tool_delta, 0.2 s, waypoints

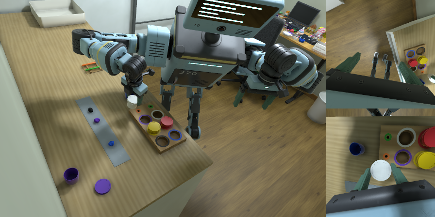R -26 677 732, 3 98 21, 79 11 -61, 56. L 424 510 593, 0 100 0, -100 0 -5, 110. Base. Camera 791, 11 70 71, 99 -16 0

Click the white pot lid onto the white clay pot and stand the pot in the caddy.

R534543501500505476488 L500500500 B500500500
